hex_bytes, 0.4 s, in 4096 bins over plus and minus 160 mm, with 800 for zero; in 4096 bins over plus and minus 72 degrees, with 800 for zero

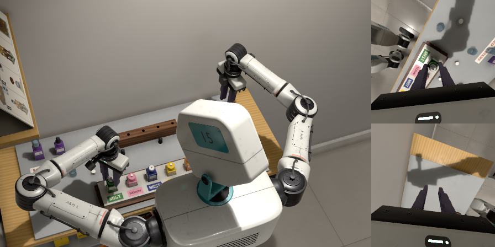R 262 1569 1285, 0 100 0, 49 0 -87, 36. L -157 1626 950, 0 100 0, -87 0 49, 36. Base. Camera 1728, 5 80 60, 100 -7 0

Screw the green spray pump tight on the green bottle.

800800800800800800B868008008007FF8023EFB87800800800
